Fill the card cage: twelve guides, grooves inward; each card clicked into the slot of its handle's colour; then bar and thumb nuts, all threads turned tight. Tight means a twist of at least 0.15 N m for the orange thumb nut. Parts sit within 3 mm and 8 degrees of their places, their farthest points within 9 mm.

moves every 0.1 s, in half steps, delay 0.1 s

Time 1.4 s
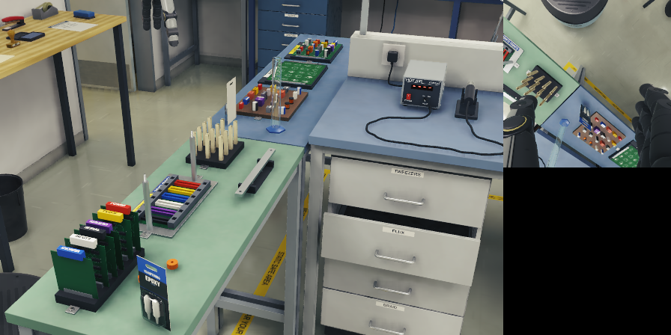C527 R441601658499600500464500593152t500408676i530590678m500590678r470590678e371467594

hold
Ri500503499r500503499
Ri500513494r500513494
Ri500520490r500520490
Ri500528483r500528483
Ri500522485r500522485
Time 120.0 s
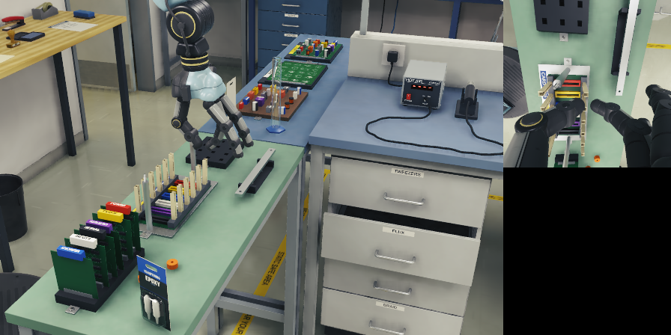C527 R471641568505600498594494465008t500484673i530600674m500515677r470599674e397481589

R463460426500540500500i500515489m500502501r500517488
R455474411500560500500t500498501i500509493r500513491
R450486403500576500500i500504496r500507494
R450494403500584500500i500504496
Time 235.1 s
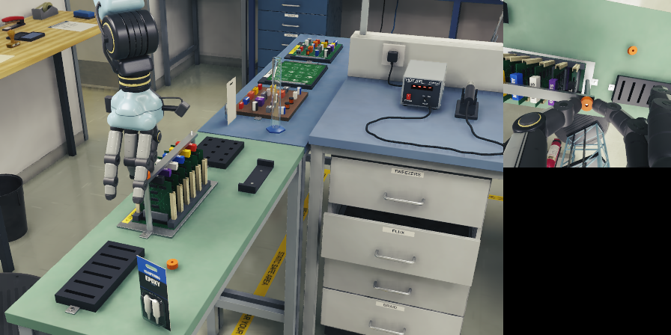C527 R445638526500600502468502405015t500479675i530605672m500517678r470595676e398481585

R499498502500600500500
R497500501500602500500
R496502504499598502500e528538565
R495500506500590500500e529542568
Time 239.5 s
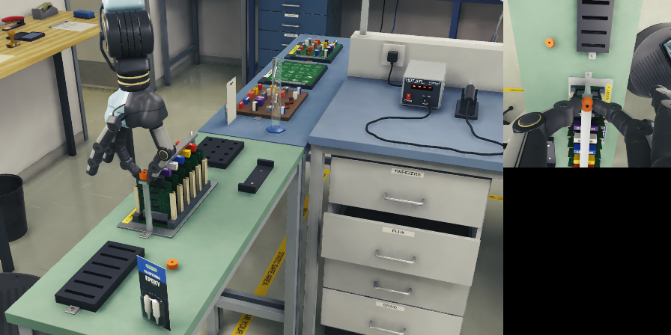C527 R445638526501600499406502534015t500480675i530602674m500518677r470602673e409497611

R501500503500498500500t500503499i500500499m500494498r500500499
R501500503500494500500t500499500i500504498m500499500r500505498
R501498503500488500500i500504498m500501500
R500498500500482500500t500499500
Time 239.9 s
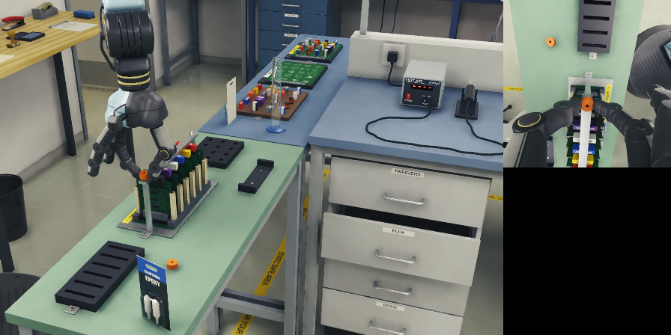C527 R445638526501600499405502531016t500479675i530601673m500519678r470602673e409497611

R500498500500470500500t500499500m500501500e496490489
R500498500502456501500t500499500
R500500500500448500500t500499500
R501502498500448500500
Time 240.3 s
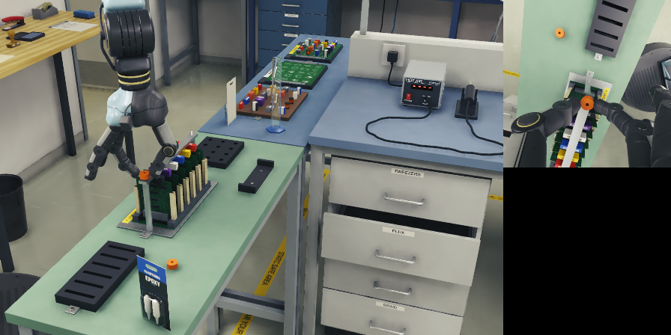C527 R445637526501600500400501506019t500478675i530603673m500520678r470603673e408495609

R500504500500456500500t500502501i500522484m500500501r500522484
R500506500500466500500t500503499m500493498r500521485
R499504502500480500500t500515494i500512491m500475489r500511491
R500502500500496500500t500525488i500495503m500460478r500499501
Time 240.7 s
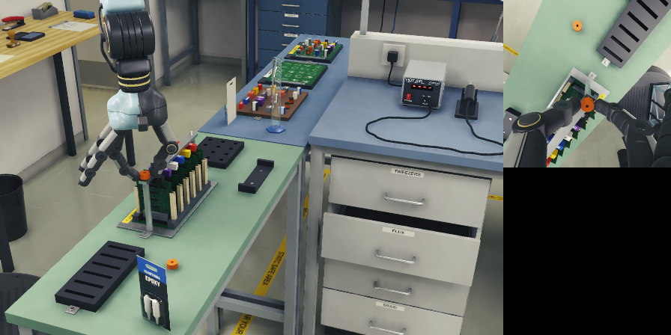C527 R445638526501600500403501476017t500478675i530621660m500519678r470621661e406491603

R500502500500518500500t500529486i500492506m500457475r500492506
R500500500500540500500t500529486i500492506r500492506
R499500502500542500500t500526487i500492505m500461478r500492506
Rt500523489i500492505m500464481r500492505
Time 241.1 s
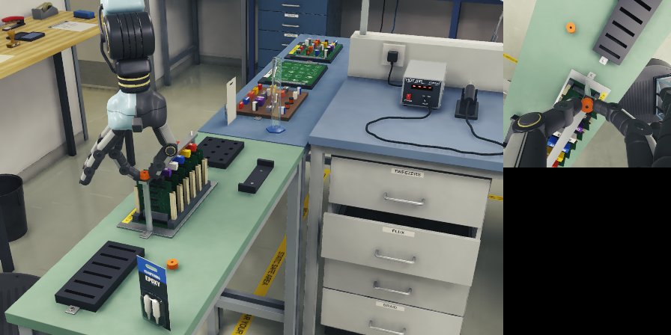C527 R445638526501600500400501493014t500480674i530612666m500518677r470613666e407492605

R500500500500506500500t500518493i500492505m500472487r500492505
R500500500t500515494i500492505m500476490r500492505
Rt500518493i500492505m500472487r500492505
R500500500501516498500t500523490i500491504m500465482
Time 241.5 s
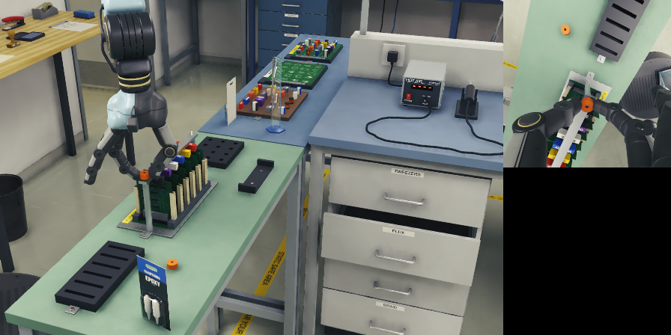C527 R445638526501600500400501498015t500480675i530603672m500518677r470604672e407494606

R500500500501540498500t500526488i500493503m500461479r500497502e511518523
R500500500500558500500t500527487m500459477r500499500
R500500500500564500500t500528486m500458476r500501499
R500500500500550500500t500527487m500459477
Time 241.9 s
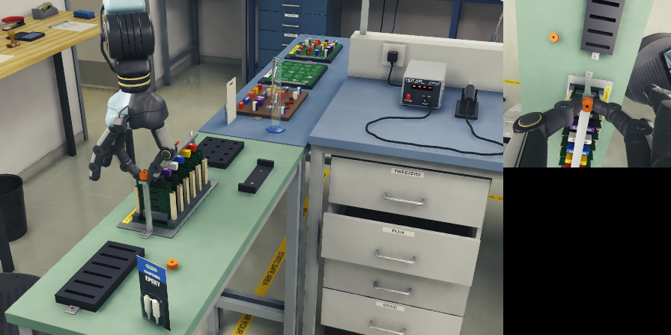C527 R445638526501600500404501528013t500481674i530595676m500517677r470599675e409497610

R500500500500526500500t500526487m500460477r500498501
Rm500461478
hold
Rt500525488m500462479
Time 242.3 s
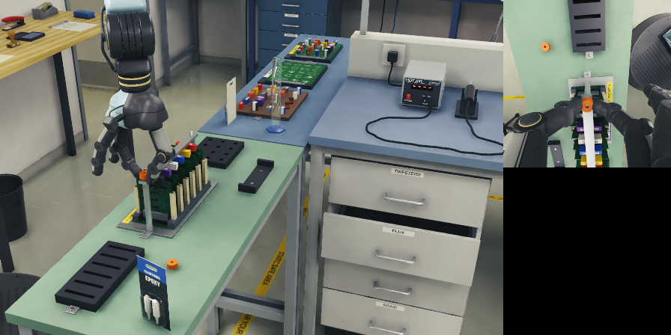C527 R445638526501600499410501544013t500481674i530595676m500517677r470598675e411500613

Rt500513495m500479492
R500498500t500499500m500499500r500501500
Rm500501500
hold
Rt500500499m500500499
